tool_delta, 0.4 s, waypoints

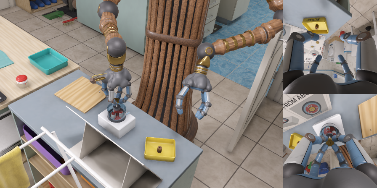R -69 889 1007, 0 100 0, 31 0 95, 24, tips 0 -22 178, 22 0 178, 0 22 178, -21 0 178. L 265 879 926, -21 76 -61, 77 52 38, 99, tips 0 59 179, 60 0 179, 0 -60 179, -59 0 178. Camera 1069, 3 64 76, 100 -5 0

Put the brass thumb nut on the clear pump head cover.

R500500513500500500485t500511494i482499490m501483491r518501490 L500500500t500500500i500500500m500499500r500500500
